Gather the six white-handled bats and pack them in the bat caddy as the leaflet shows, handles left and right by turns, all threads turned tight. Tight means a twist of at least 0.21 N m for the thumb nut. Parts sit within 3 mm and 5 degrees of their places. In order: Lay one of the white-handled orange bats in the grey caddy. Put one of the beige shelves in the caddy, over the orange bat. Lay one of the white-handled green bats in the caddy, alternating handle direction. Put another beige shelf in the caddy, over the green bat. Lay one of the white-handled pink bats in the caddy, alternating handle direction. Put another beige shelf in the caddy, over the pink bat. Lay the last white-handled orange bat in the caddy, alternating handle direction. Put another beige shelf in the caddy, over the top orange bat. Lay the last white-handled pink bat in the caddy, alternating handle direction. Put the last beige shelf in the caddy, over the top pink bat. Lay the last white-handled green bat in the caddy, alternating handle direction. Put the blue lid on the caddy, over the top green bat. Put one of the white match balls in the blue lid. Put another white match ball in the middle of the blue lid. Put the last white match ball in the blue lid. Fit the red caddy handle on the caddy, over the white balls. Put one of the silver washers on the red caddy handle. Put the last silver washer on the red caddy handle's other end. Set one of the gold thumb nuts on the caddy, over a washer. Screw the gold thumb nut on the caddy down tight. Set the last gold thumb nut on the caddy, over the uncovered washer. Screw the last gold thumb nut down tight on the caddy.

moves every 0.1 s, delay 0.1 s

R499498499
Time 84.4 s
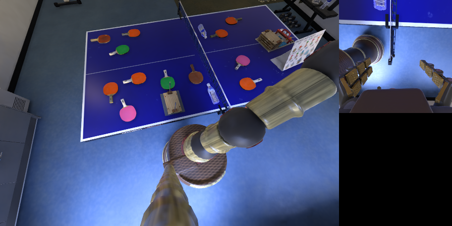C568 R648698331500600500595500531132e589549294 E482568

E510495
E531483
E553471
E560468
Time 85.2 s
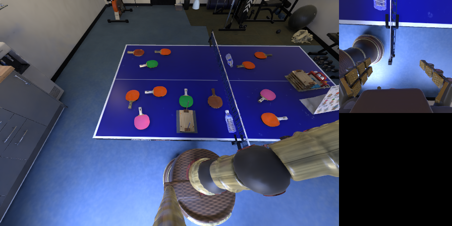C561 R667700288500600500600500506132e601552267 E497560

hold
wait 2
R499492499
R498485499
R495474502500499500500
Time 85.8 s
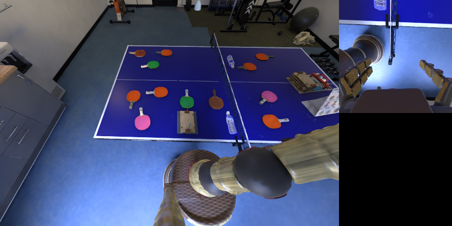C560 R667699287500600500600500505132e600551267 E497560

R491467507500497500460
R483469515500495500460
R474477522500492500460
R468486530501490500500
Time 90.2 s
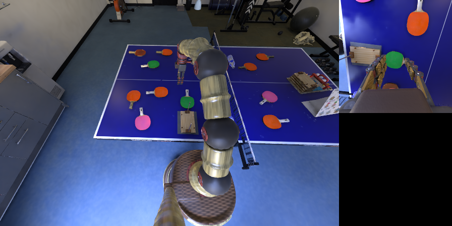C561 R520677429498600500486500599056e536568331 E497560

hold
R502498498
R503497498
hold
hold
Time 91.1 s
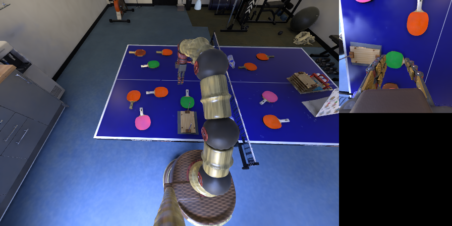C561 R520677429497600500486500599056e536568331 E497560

B507529496
B509538495
B511546494
B513553493
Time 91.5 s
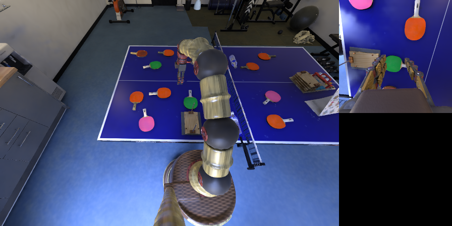C561 R520677429497600500486500599056e537568331 E497560

B514559492
B516563491
B516566491
B516567491
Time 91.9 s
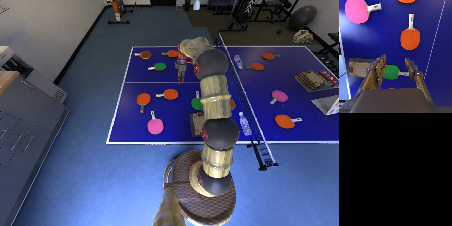C561 R521677429497600500486500599056e539568331 E497560

B516565491
B515562492
B514558492
B513552493
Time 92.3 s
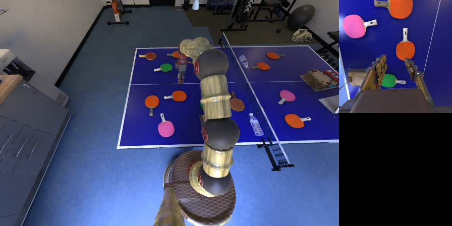C561 R521677429498600500486500599056e540568330 E497560

B511545494
B509536495
B506526496
B504516498
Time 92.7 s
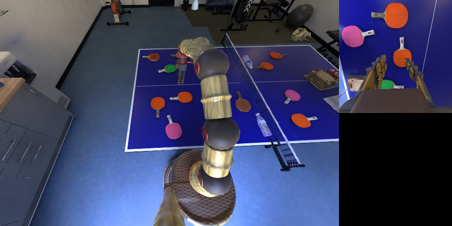C561 R522677429498600500486500599056e540568330 E497560

hold
hold
hold
hold
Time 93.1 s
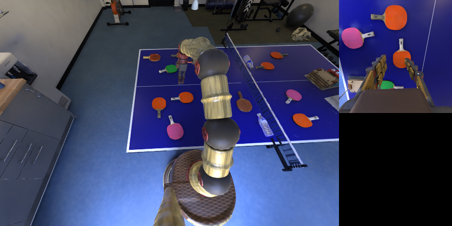C561 R522677429497600500486500599056e537568331 E497560

hold
hold
hold
hold
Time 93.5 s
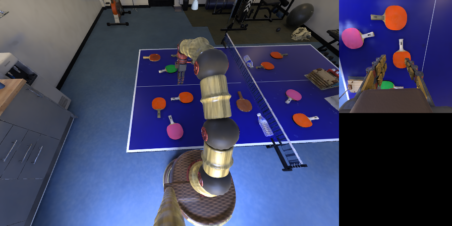C561 R521677429498600500486500599056e536568331 E497560

R502499499
R501504500
R500510503
R499520506
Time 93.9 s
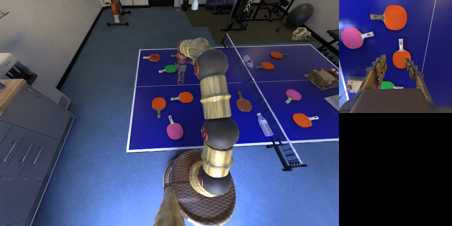C561 R521678429497600500486500599056e536569332 E497560

R499529509500499500500
R500538512
R500542513
R500545511501499500500
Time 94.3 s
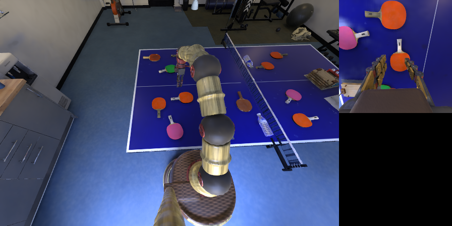C561 R520693434498600499485501599056e535577338 E497560

R500546510
R500546508
R500547506501500501500
R500547504
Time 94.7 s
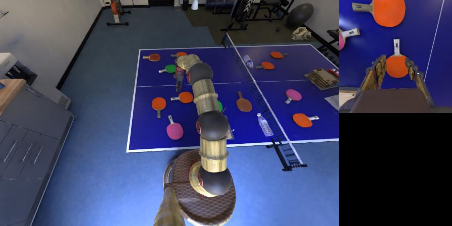C561 R520714438498600499484501599056e534592346 E497560

R501547503
R501547502
R501546500
R501541499
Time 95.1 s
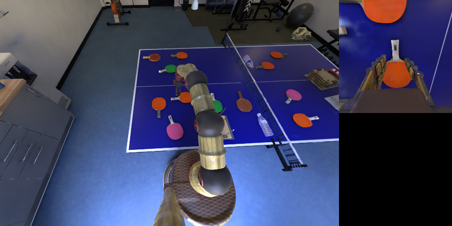C561 R519735440497600499484501599056e534607351 E497560

R501534499
R501524499
R501514499
R501505499
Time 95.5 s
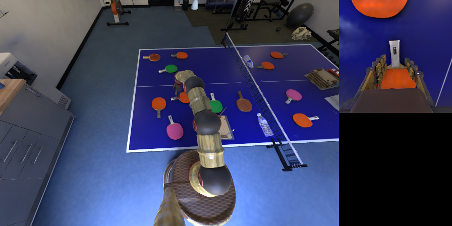C561 R519749440497600499484501599056e533618354 E497560

hold
hold
hold
hold
R501499498500499500500
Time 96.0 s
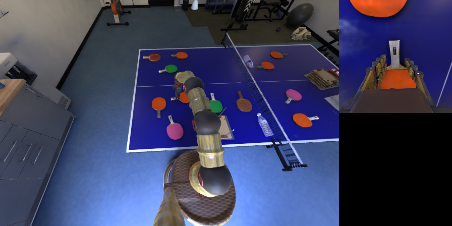C561 R519750440497600499484500599056e533619354 E497560

R500500498
R500502498
R500503499
R501504498
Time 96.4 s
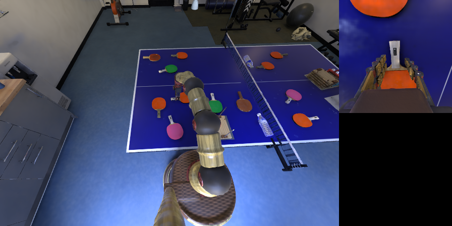C561 R519751440497600499483500599056e533620354 E497560

R501504498
R501503499
R500503499
R500503499
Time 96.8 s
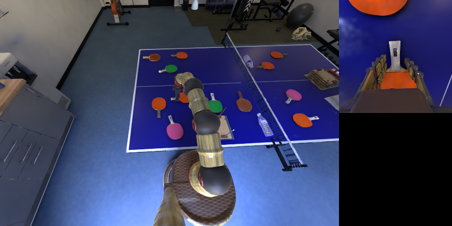C561 R519754440497600499483500599056e533622355 E497560

R501504499
R501504499
R501504498
R501503498
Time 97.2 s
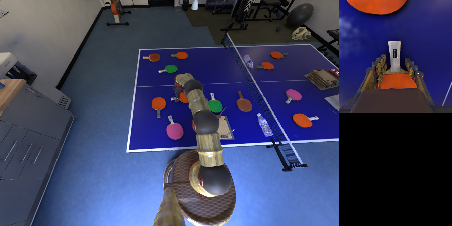C561 R519757440497600499483500599056e533624355 E497560

R501503499
R501503499
R501503499
R501498498
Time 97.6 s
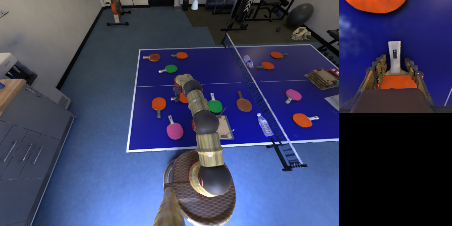C561 R519758440497600499483500599057e533626356 E497560

hold
hold
hold
hold
R501498499
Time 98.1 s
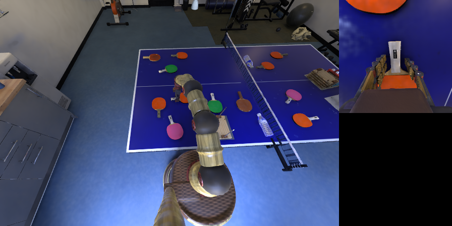C561 R519758440497600499483500599056e533626355 E497560

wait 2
R501497499500500500460
R501497499500500500460
R500498499501500500460
hold
R501498498500500500500
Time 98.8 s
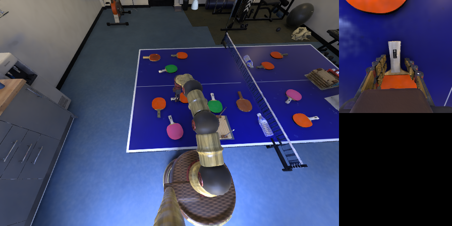C561 R519758440497600499483500599056e533625355 E497560

R501498499500500500460
R501498499500500500460
R501498499500500500463
hold
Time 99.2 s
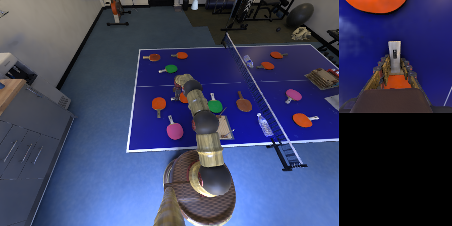C561 R519758440498600499483500599030e533625355 E497560

hold
hold
hold
hold
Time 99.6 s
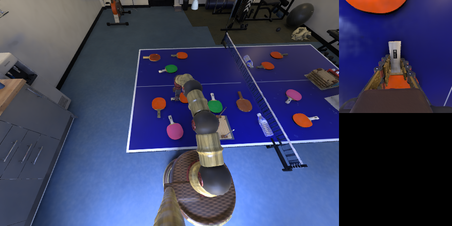C561 R519758440498600499483500599029e533625355 E497560

hold
R501495498
R501491498
R501487499
R501485499
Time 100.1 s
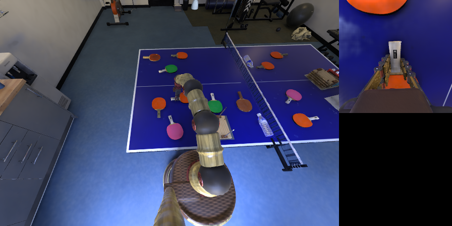C561 R519756439497600499483500599029e533624355 E497560

R501483499
R501479499
R501473498
R501469497
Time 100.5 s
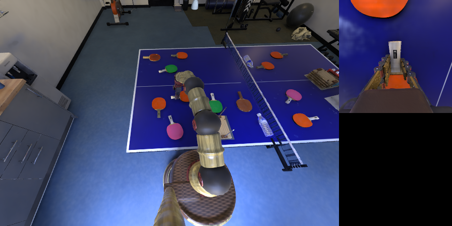C561 R519749439497600499483500599029e533619354 E497560

R501463498
R501458498
R501451498
R501447497
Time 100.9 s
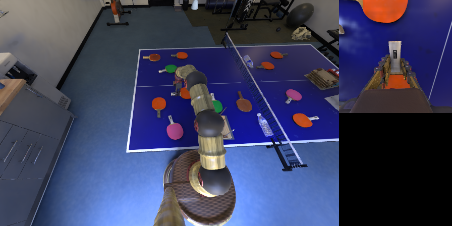C561 R519733439497600500483500599029e533607351 E497560

R501444497
R501444497
R501444498
R501446498
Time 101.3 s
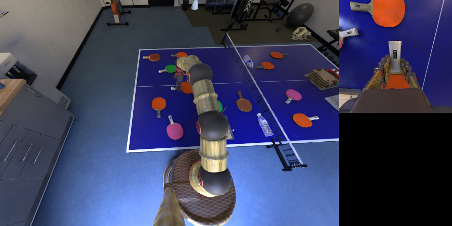C561 R519710438497600500483500599029e534592346 E497560

R502451497500501500500
R503457496500503500500
R505464495499505499500
R506469494499507499500
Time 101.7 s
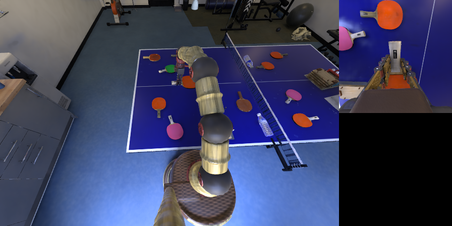C561 R520691438497600500486500599029e535581340 E497560

R508477492500510500500
R510483490500513500500
R513489488500517500500
R514492487500519499500
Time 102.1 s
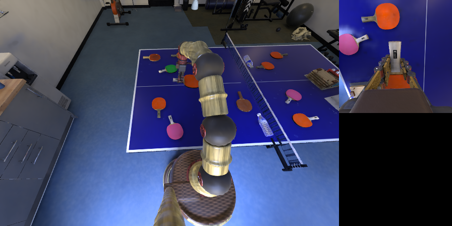C561 R523682434497600500503500600029e537575336 E497560

R516496485500521499500
R517497483500523499500
R519496481499526499500
R520495481499528499500
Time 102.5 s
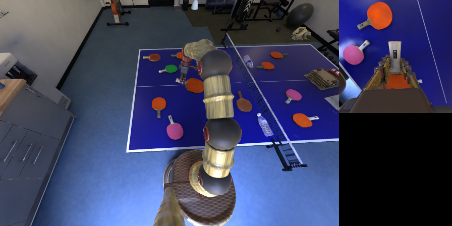C561 R529682428498600501536500593029e540569331 E497560

R521496480500529499500
R521497480500530499500
R521496480499530500500
R521496480499529500500
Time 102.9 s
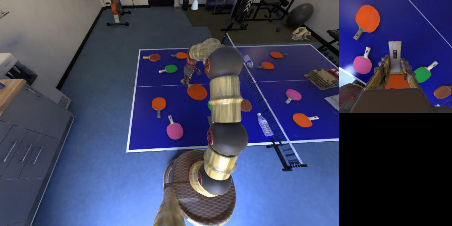C561 R538681420499600502573500568029e543563325 E497560

R521496480499529499500
R522497479499530499500
R521497480499530500500
R521496480499530500500
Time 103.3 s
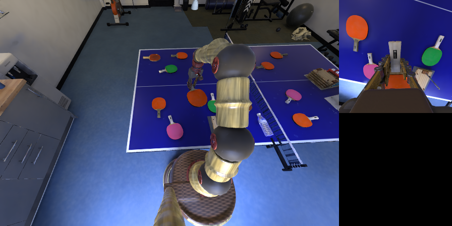C561 R547680412500600502596500529029e547558320 E497560

R521496480499530499500
R521496479499529499500
R520496480499529500500
R520496480499530500500
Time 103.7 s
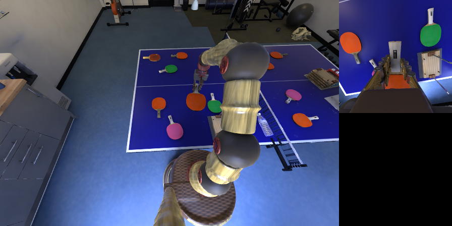C561 R555679404501600502599500484029e550554314 E497560

R521496480499530500500
R521497479499530500500
R520497480499530500500
R520496480499529500500
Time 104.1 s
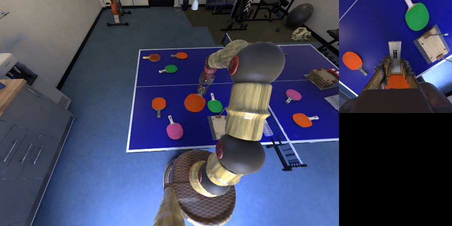C561 R564679396501600501581500442029e553550308 E497560

R519496481499528500500
R518496482499527500500
R517497482499525500500
R516497484500523501500
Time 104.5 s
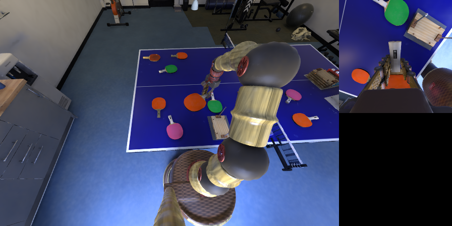C560 R572678388501600500550500414029e556548304 E497560

R514497486500520501500
R512497487499518500500
R510497489499515500500
R508498490500513500500
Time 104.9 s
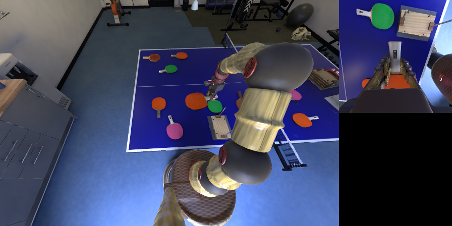C560 R578677383501600500523500403029e558546300 E497560

R507497492500511501500
R505497494500509501500
R504497496500506501500
R502498496500503500500
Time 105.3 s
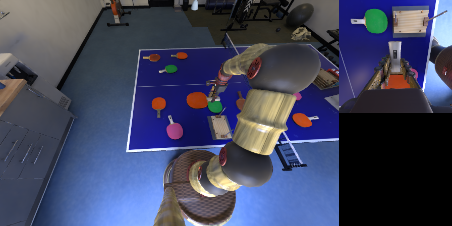C560 R581677380500600500507500400029e559545298 E497560

R501497498500502500500
hold
R500498499500500501500
hold
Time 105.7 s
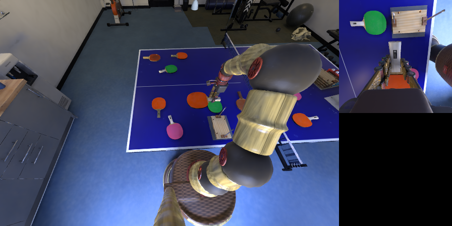C560 R581677380500600500505500400029e560545298 E497560

hold
hold
hold
R498497498
hold
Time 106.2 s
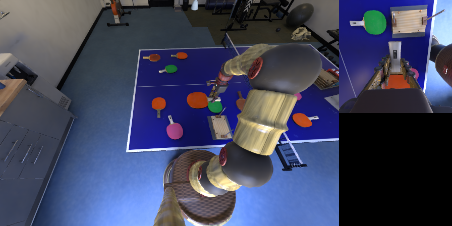C560 R581677380500600500505500400029e560545298 E497560

R498498499
hold
hold
hold
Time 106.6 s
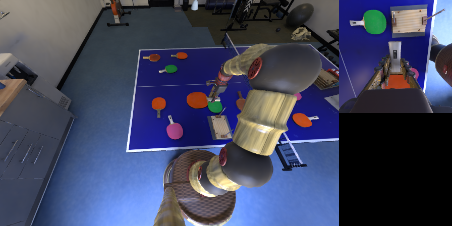C560 R581677380500600500505500400029e559545298 E497560

B499498500
B497492500
B495484500
B492476500
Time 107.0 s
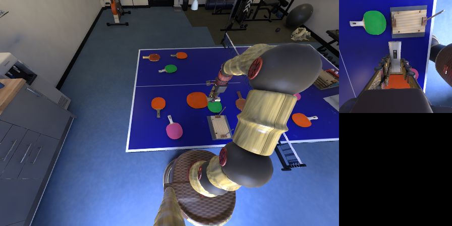C561 R581677380501600500505500400029e560545297 E497560

B489469500
R503498498 B486462501
B484456501
B483451500
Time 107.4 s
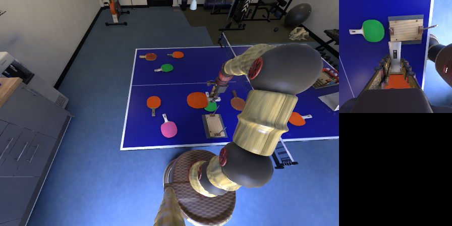C561 R582677379500600500505500400029e558545298 E497560

B482448500
B481447500
B481447500
B481448501
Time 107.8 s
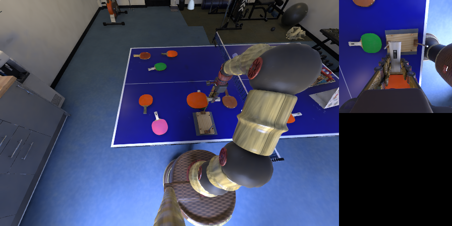C560 R581677380500600500505500400029e556545298 E497560

B482450501
B484454500
B486460500
B488467500
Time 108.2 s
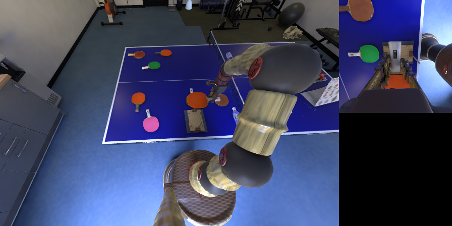C560 R580677380500600500505500400029e556545299 E497560

B491474500
B493481500
B496490500
hold
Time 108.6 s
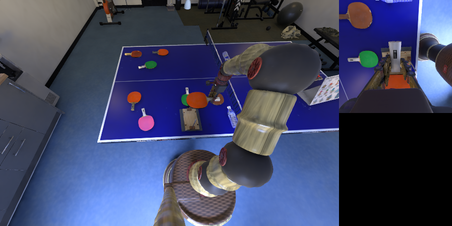C560 R580677380500600500505500400029e557545298 E497560

hold
hold
hold
hold
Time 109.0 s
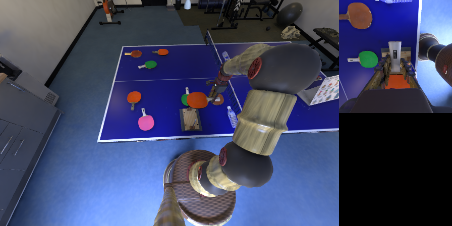C560 R581677380500600500505500400029e560545297 E497560

R500501498
R499506499500500501500
R499513499
R499518499500499502500
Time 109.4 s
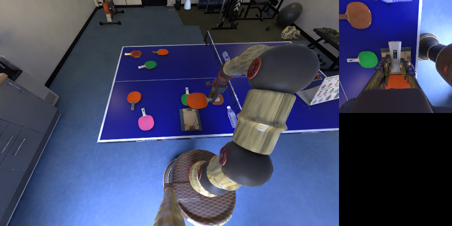C560 R581680380500600500505500400029e560546299 E497560

R499525498500499503500
R499531498501500503500
R499537499501500503500
R500541499500499502500
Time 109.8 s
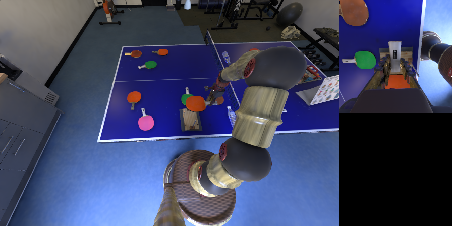C560 R580692380496600500505500400029e562550304 E497560

R500543498500499502500
R499542498501500501500
R499542498
R500542499
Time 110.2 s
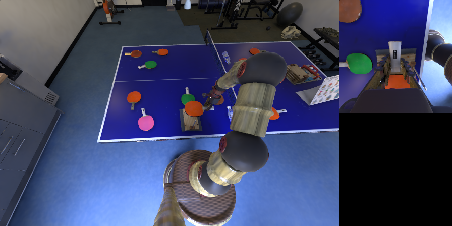C561 R580712379495600499506499400029e565560314 E497560

R500542499
R500541499
R499537498
R499532498
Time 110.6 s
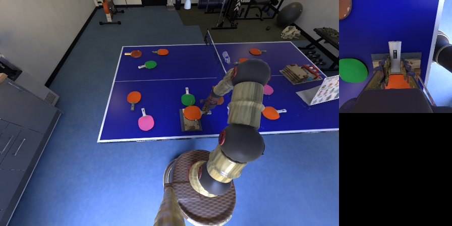C561 R580731379495600499506499400029e568571323 E497560

R500524499
R500519498
R500512499
R499507499
